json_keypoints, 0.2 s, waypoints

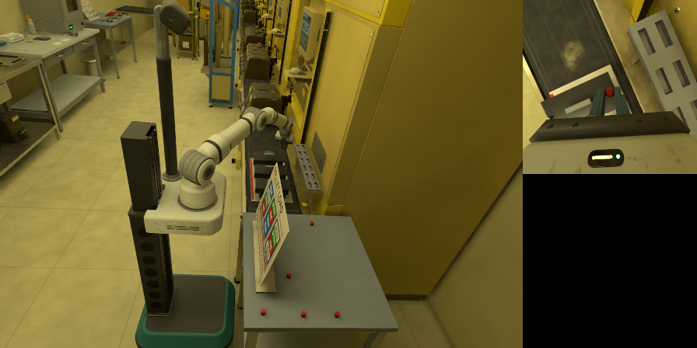R 509 690 117, 12 37 -92, 95 -31 -1, 16. Base. Camera 209 -997 1048, 9 82 -56, 99 -3 10
{"arm": {"points": [495.3, 645.6, 227.0, 492.1, 696.0, 116.6, 526.7, 684.6, 116.4]}, "base": [0.0, 0.0, 0.000]}

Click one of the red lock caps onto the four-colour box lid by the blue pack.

{"arm": {"points": [495.3, 645.7, 204.0, 496.7, 696.0, 94.2, 523.5, 687.1, 94.1]}, "base": [0.2, 0.0, 0.000]}
